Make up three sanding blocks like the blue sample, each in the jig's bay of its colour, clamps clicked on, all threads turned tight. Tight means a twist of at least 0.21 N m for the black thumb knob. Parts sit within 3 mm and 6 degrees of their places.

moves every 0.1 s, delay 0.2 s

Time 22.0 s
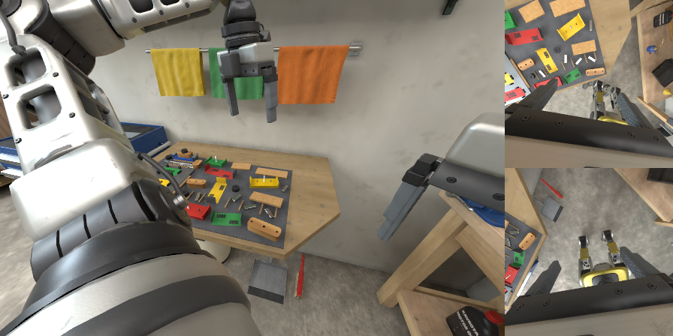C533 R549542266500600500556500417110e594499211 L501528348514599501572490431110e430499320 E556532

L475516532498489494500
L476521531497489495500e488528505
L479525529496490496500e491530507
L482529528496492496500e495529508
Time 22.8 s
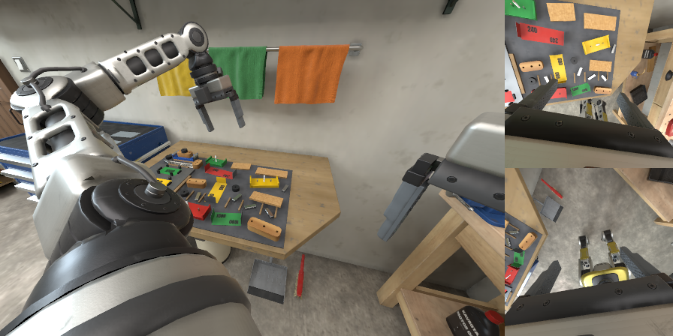C533 R549542266500600500556500417110e594499211 L483548374530595497586472457110e423523326 E556532

L500532518497497503500e511522514
L503530517498498504500e513517514
L505527516499499505500e514512514
L506523515499500505500e514509512
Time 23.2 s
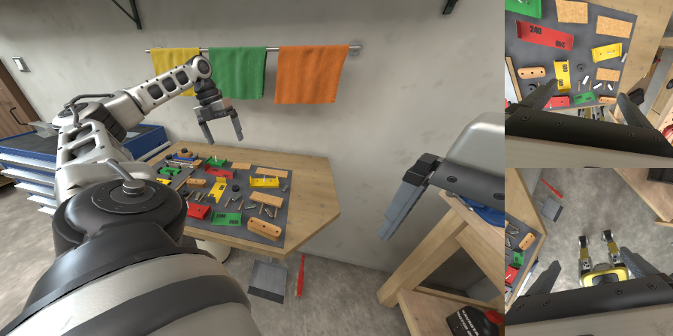C533 R549542265500600500556500417110e594499211 L482562382527596493589472463110e428532332 E556532

L506519514500501506500e515506512
L505515514501501507500e516504511
L504511513502500507500
L503508512503500507500
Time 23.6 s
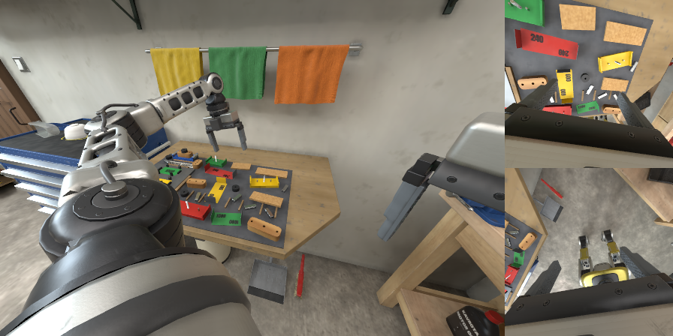C533 R549541265500600500556500417110e594499211 L485571388520598491590478463110e433534336 E556532

L502505512503501507500e513499507
L502502512503501506500e513499507
Re499500500 L501500511503500505500e510494505
L499498509503500505500e508494504
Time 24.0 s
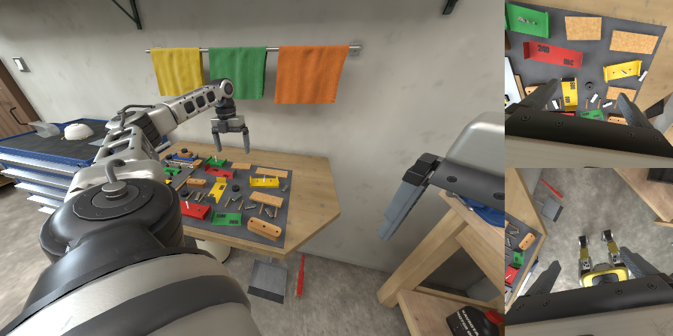C533 R549542265500600500556500417110e594499211 L486575394510599495592489462110e439535339 E556532

L499496509503500505500e508493503
L498496507503499504500e507493502
L499499505502500503500
hold
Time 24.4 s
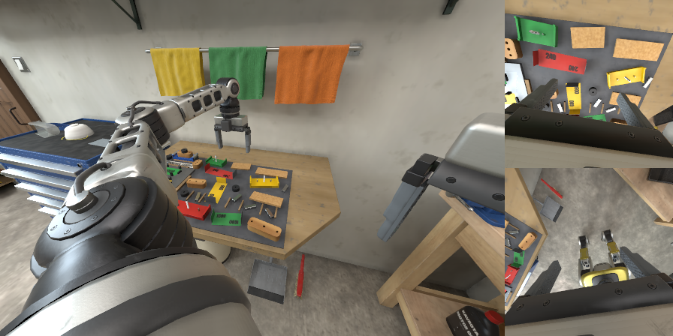C533 R549542265500600500556500417110e594499211 L486574398502600499592498461110e444533341 E556532

L500500501
hold
hold
hold
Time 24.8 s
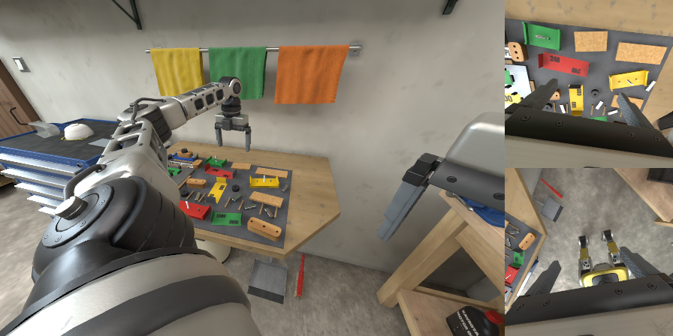C533 R549541265500600500556500417110e594499211 L486574399500600500592500461110e444532342 E556532

L500512499500500500460
L500526500500500500460
L499536500500499500460
L500540500500500500460
L500533500500500500472
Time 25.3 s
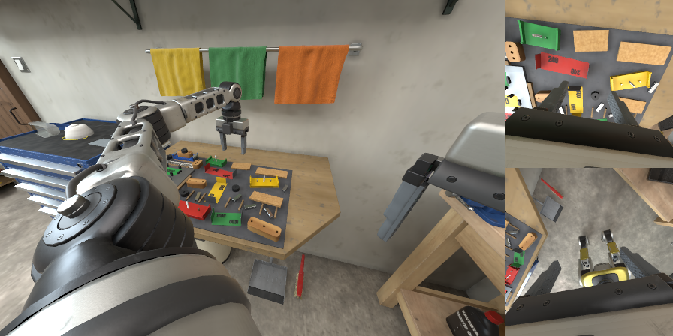C533 R549542266500600500556500417110e594499211 L486579399500600500592500461070e443533341 E556532

L500522500
L500512500
L500506500
L500503500
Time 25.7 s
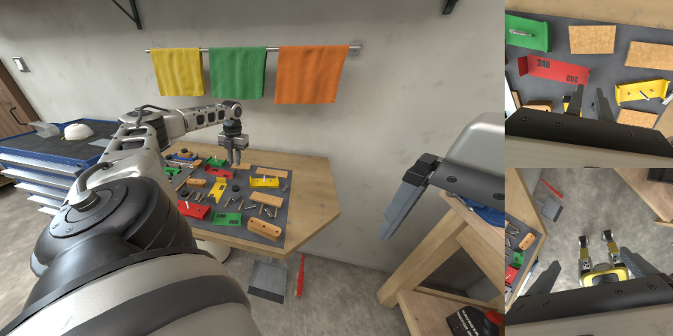C533 R549542265500600500556500417110e594499211 L486593399500600500592500462021e443535341 E556532

hold
hold
L500500500
hold
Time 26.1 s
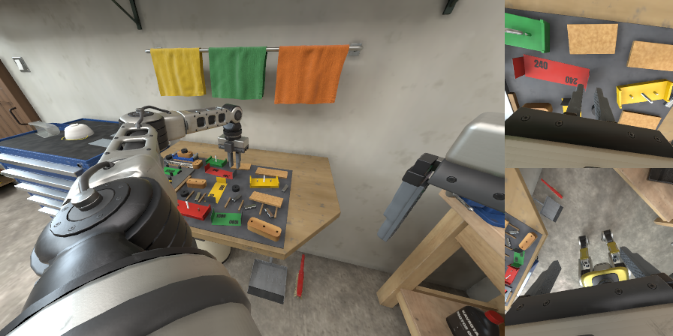C533 R549542265500600500556500417110e594499211 L486595399500600500592500462021e443535341 E556532

hold
L499505501
L499511501
L499515501
L500516501
L500514500
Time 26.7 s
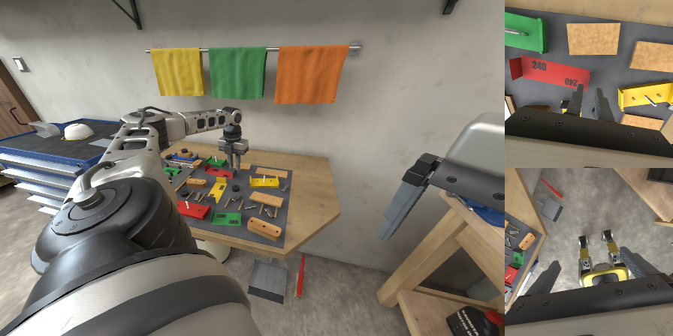C533 R549542265500600500556500417110e594499211 L485599400500600500592500462021e443536341 E556532

L500511500499500500500
L500507500
L500504500
hold
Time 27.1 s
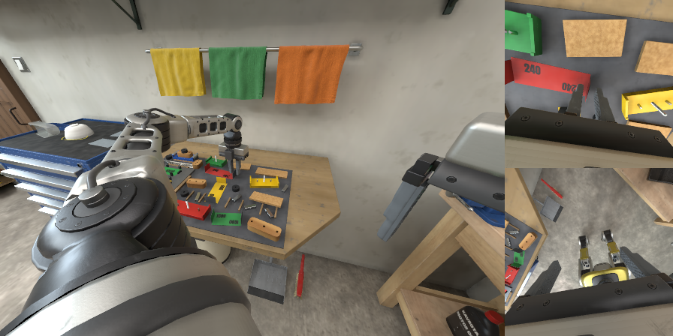C533 R549542265500600500556500417110e594499211 L486604400500600499592500462021e444536342 E556532

hold
hold
L500500500500500500479
hold
hold
